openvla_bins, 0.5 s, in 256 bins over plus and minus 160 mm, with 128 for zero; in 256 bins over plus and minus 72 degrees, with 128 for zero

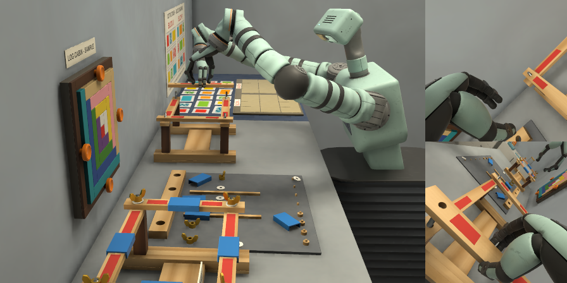R -36 -226 1899, -1 94 34, -5 33 -94, 25, tips 13 21 104, 18 58 105, 3 58 105. L -36 -191 1513, 1 94 34, 100 1 -5, 35, tips 13 -16 104, 17 -63 105, 4 -63 105. Base. Camera 625, 0 -94 -33

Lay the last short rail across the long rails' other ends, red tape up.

128 135 130 127 128 128 31 128 128 128 128 128 128 128 128 128 128 128 128 128 128 128 110 128 128 128 128 128 128 128 128 128 128 128 128
